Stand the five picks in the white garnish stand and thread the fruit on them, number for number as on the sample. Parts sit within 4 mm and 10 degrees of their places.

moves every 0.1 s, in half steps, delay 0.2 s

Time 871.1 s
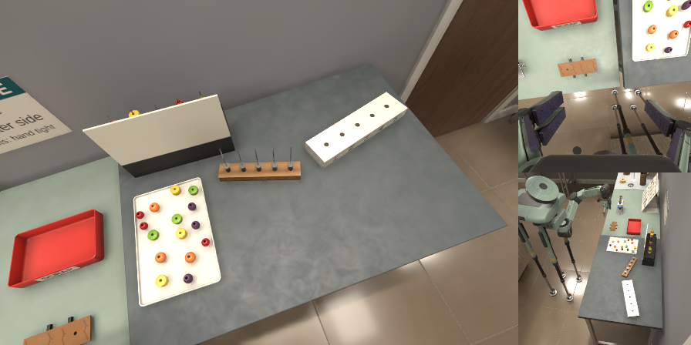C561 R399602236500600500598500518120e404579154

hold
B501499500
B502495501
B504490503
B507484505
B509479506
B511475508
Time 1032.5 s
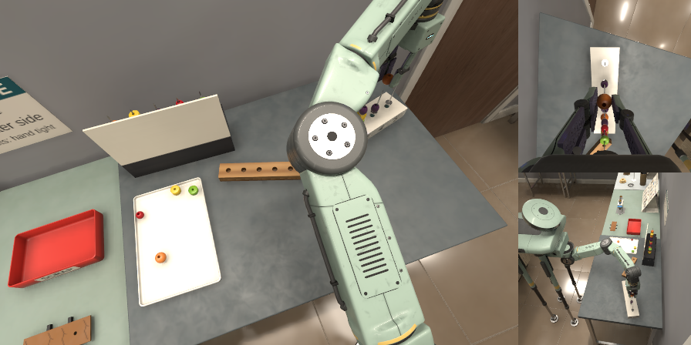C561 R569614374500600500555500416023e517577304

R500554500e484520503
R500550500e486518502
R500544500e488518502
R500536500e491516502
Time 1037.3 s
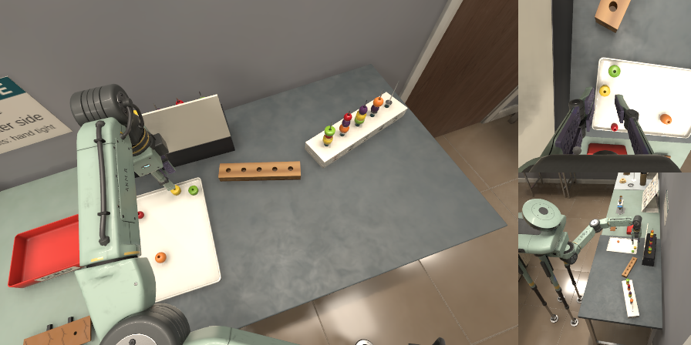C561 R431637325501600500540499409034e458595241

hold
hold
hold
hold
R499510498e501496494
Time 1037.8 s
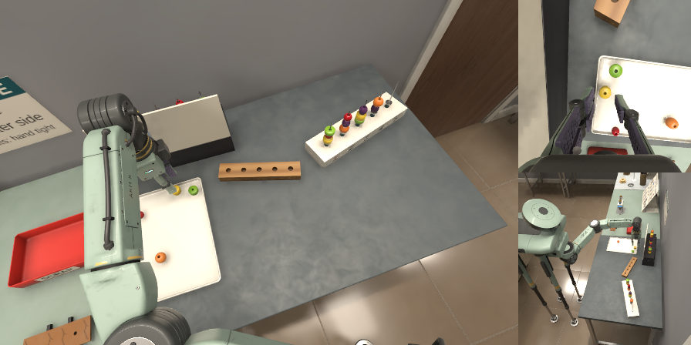C561 R431639325500600500540500409034e457597240

R500522497
R500534497
R500538500
R500534500
R500522500
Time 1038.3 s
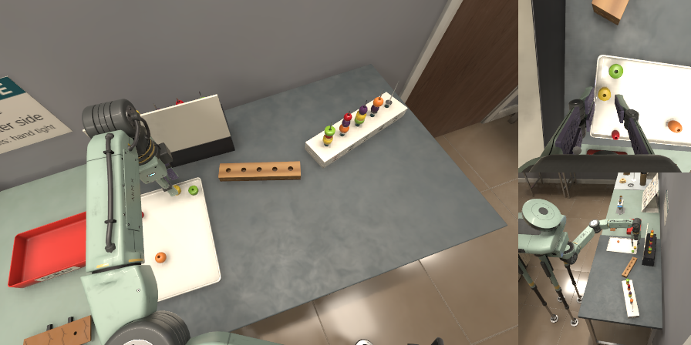C561 R431643324500600500540500409034e457598239

R500512500
hold
hold
R500500500500500500487
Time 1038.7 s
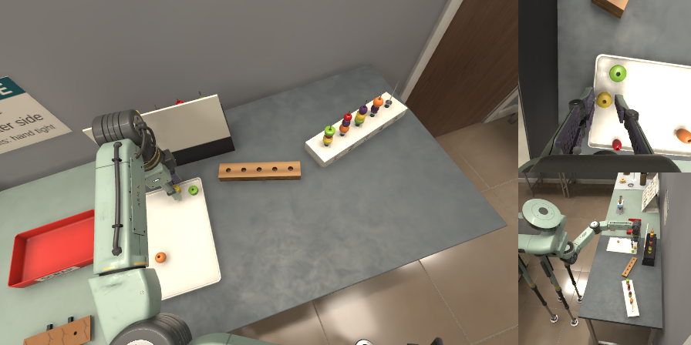C561 R431649324500600500541500409034e456602239

hold
hold
hold
hold
hold
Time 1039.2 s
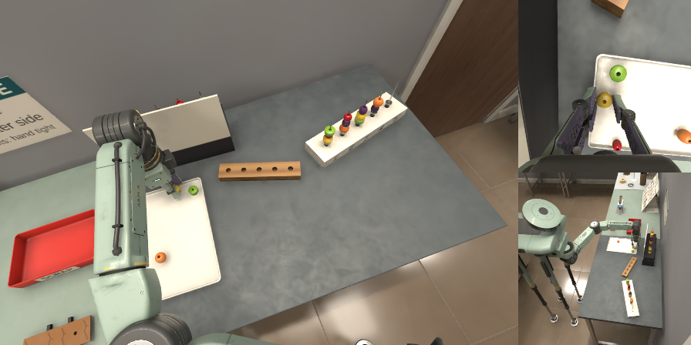C561 R431649324500600500541500409023e456602239

R500496500500500500497
R500482500
R501462502
R509432505e508462509
R523410509500498500500e512450514
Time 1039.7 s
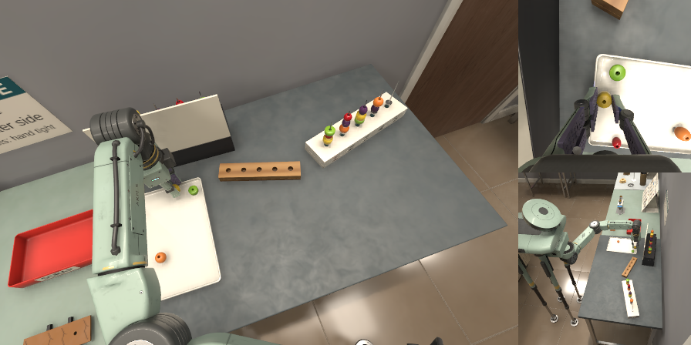C561 R431646324500600500541500409023e457601239

R549412519e513452518
R574432527500498500500e512462521
R596456534500496500500e510474525
R604474538e510484528
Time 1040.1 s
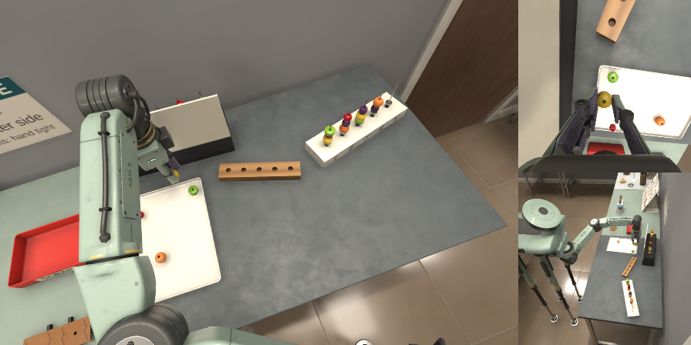C561 R438629327500600500541500409023e458592241

R606484539499496498500e513484534
R609486540499496498500e515486540
R610486541500496500500e516488544
R609484540500496500500e519486544
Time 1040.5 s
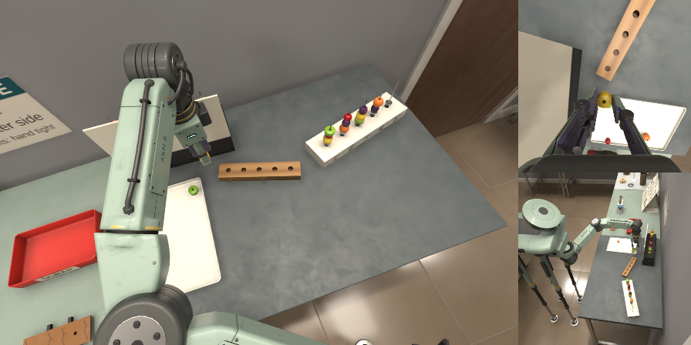C561 R460624335500600500544500410023e461588247

R609482540e524482550
R607484538500496497500e526484554
R606484539500494497500e530484555
R606484539e535484557
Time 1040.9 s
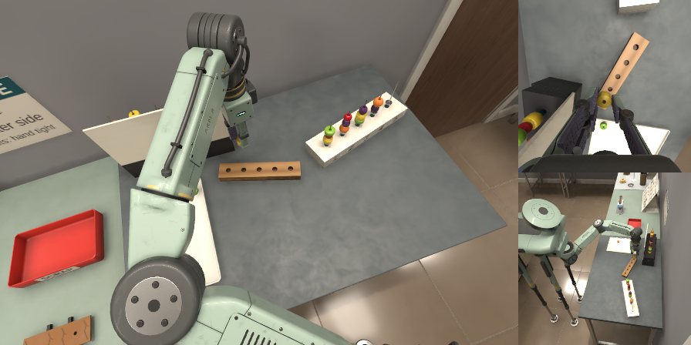C561 R483620343499600500546500411023e465584257

R610484541500496500500e541482562
R607486538500496500500e544482559
R607484538500496500500e550482560
R609484540502496499500e555486563
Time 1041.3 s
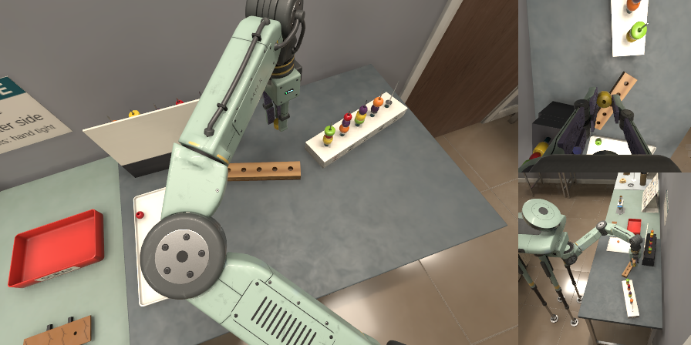C561 R505617352499600500549500413023e473580269

R606484539502496499500e558486561
R609484540502496499500e564488561
R609484540500496500500e571488560
R610484538500496500500e578488560
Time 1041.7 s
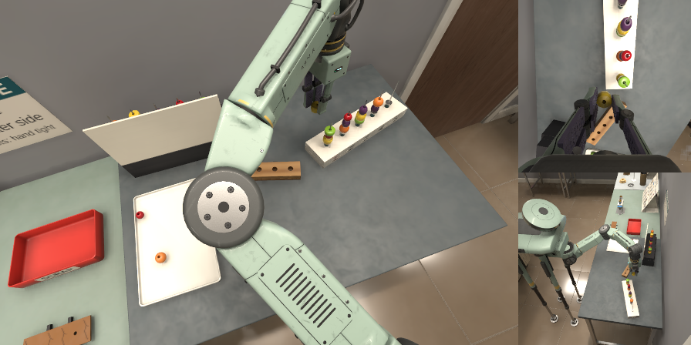C561 R528614360500600500552500415023e484577282

R610484538e584488555
R606484539502496499500
R606486539
R599492537503498500500
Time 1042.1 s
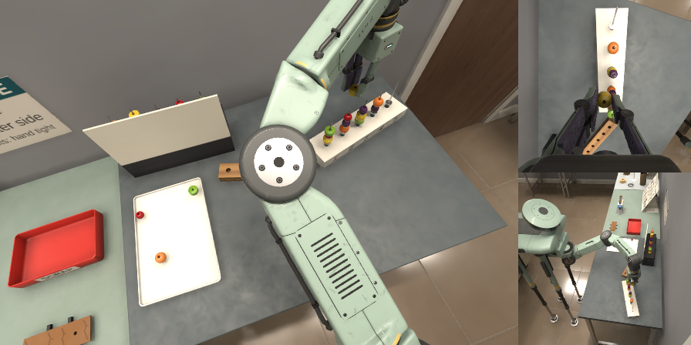C561 R551610368500600499554499416023e500575295

R571502526e563500526
R541508515
R514506507502498499500
hold
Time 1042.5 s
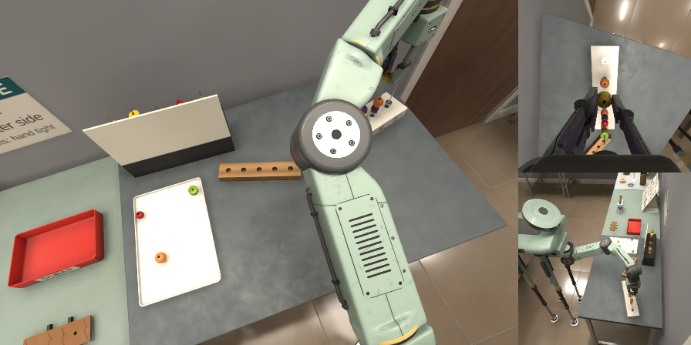C561 R569609375499600500555500417023e519575304

hold
hold
hold
R497514497
R495530494
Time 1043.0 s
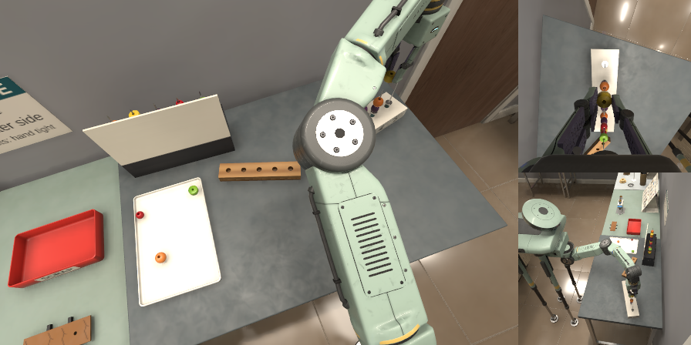C561 R570610375500600500556500417023e520575304

R493540495
R496542498
R499544498e486514502
R500544500
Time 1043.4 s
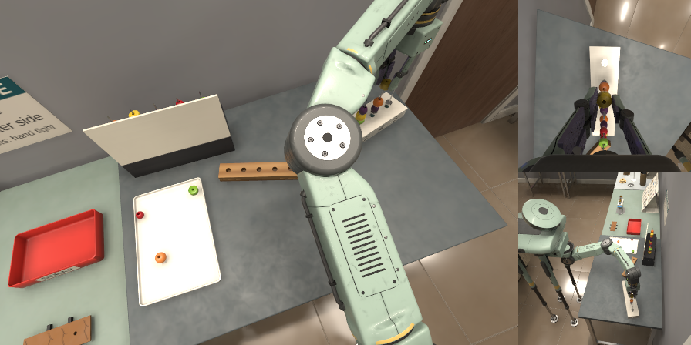C561 R569616374500600500556500417023e517577304

R497534500
R500524500
R500512500
hold
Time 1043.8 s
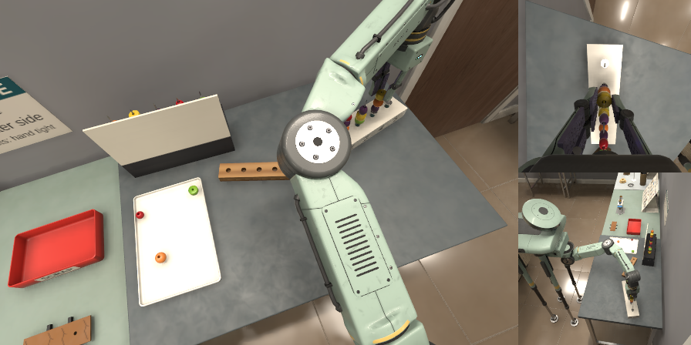C561 R568624374500600500556500417023e514581305

R500500500
hold
R500500500500500500511
hold
hold
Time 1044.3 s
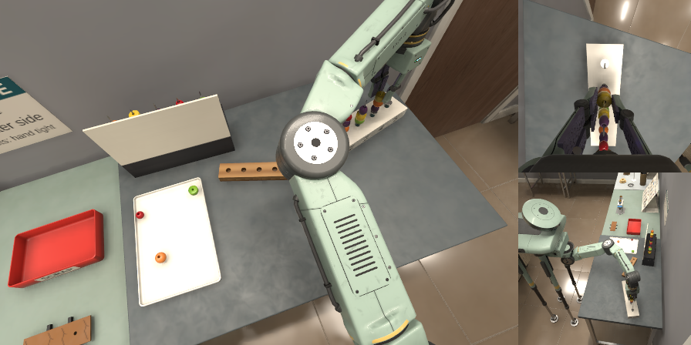C561 R569625374500600500556500417023e513582305

hold
R500498500
R500484500
R496468498500502500500
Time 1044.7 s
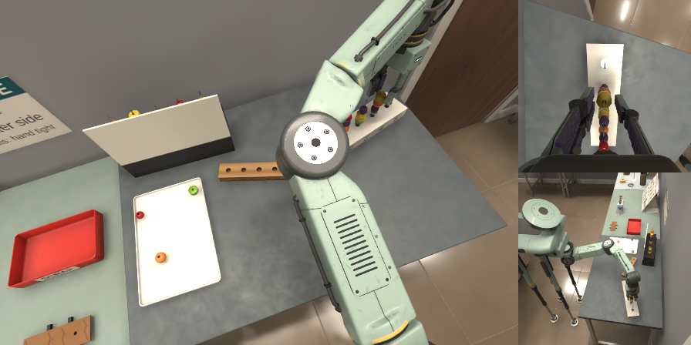C561 R568625374500600500556500417034e513582305

R475458489
R450456477500504500500e464474473
R421468467500506500500e438478460
R407482460500508500500e422490453
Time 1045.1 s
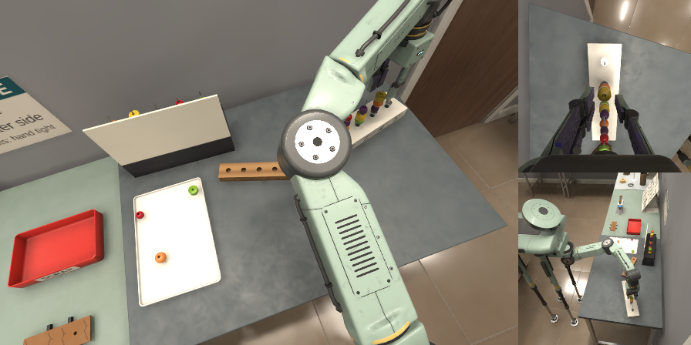C561 R567620373500600500555500417034e513580304

R397496458500508500500e415498448
R396502456497508500500e420502444
R396508456497508500500e426506442
R396510456498510501500e429510440
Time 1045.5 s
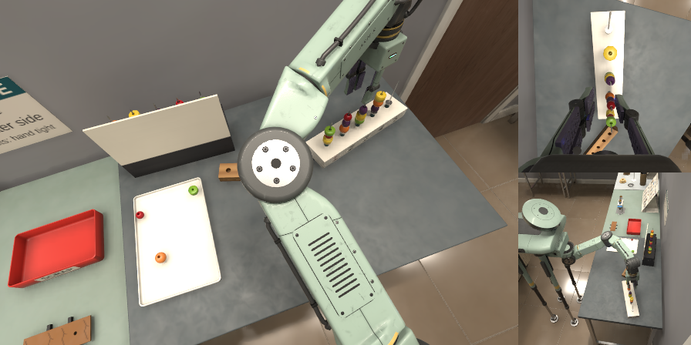C561 R549615366500600501551501414034e498577294

R396512456498510501500e433514439
R397512458498510501500e438516438
R397516458499510498500e442518436
R400516458500512500500e446520435
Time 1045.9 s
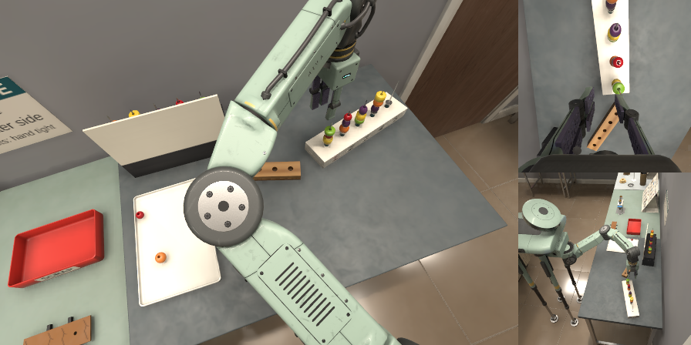C561 R527617357500600501545501411034e482578281

R399516457498512501500e452520436
R399516457498510501500e457518436
R397518458498510501500e462520435
R397520458500512500500e466522437
